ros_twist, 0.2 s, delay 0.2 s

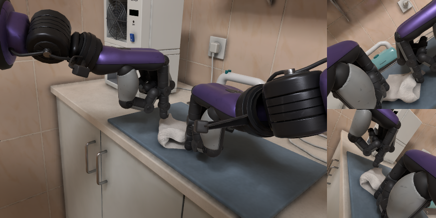R 784 -301 873, 36 22 -91, 87 25 41, 0, tips 37 77 141, 30 84 218, 11 76 130, -17 70 116, -39 68 105. L 861 -217 924, 22 -40 -89, -55 70 -45, 0, tips 36 -77 140, 31 -80 217, 11 -76 130, -18 -70 116, -39 -68 105. Camera 169 -256 1204, 93 5 -37, 8 -99 7

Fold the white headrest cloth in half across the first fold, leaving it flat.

right_twist: {linear: {x: 0.002, y: -0.003, z: 0.004}, angular: {x: 0.00, y: 0.00, z: 0.00}}
right_gripper: {position: 0.000}
right_thumb: {thumb_x: 0.000, thumb_y: 0.000, thumb_z: 0.000}
right_index: {index_x: 0.000, index_y: 0.000, index_z: 0.000}
right_middle: {middle_x: 0.000, middle_y: 0.000, middle_z: 0.000}
right_ring: {ring_x: 0.000, ring_y: 0.000, ring_z: 0.000}
right_little: {little_x: 0.000, little_y: 0.000, little_z: 0.000}
left_twist: {linear: {x: 0.132, y: -0.022, z: 0.000}, angular: {x: 0.22, y: 0.38, z: 0.36}}
left_gripper: {position: 0.000}
left_thumb: {thumb_x: 0.000, thumb_y: 0.000, thumb_z: 0.000}
left_index: {index_x: 0.000, index_y: 0.000, index_z: 0.000}
left_middle: {middle_x: 0.000, middle_y: 0.000, middle_z: 0.000}
left_ring: {ring_x: 0.000, ring_y: 0.000, ring_z: 0.000}
left_little: {little_x: 0.000, little_y: 0.000, little_z: 0.000}
